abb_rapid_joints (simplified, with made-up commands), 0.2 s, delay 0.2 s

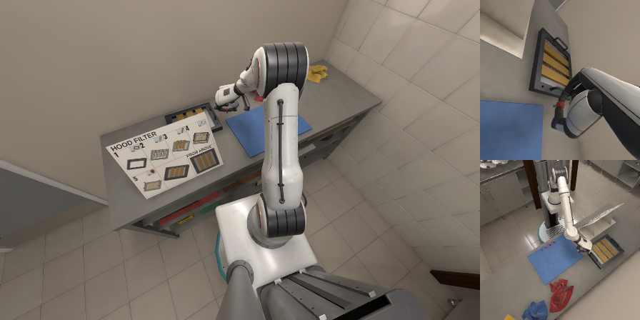R joints 12 37 94 -110 -47 60, 739 -19 947, 32 -13 -94, 34 94 -1, 4, tips 25 49 154, 26 83 156, 9 64 89, -15 61 80, -31 60 72. Torso joints 591. Base. Camera 6 136 1640, 47 -15 -87, -31 -95 0
MoveAbsJ [11.8,37.0,93.7,-109.5,-46.7,60.0], v10, fine, tool0;
g_MoveTo 3.5;
Set_thumb [24.5,48.7,153.6];
Set_index [25.6,82.9,155.8];
Set_middle [9.1,64.1,89.1];
Set_ring [-14.7,60.9,79.7];
Set_little [-31.2,59.6,72.4];
Set_torso [590.5];
Set_base [0.0,0.0,0.0];

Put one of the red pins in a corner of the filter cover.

MoveAbsJ [3.4,43.1,83.4,-112.4,-44.9,66.9], v300, fine, tool0;
g_MoveTo 0.0;
Set_thumb [26.6,63.2,147.3];
Set_index [28.1,69.3,149.2];
Set_middle [9.1,64.1,89.0];
Set_ring [-15.1,61.4,79.4];
Set_little [-30.5,59.5,72.3];
Set_base [0.0,-0.2,0.0];
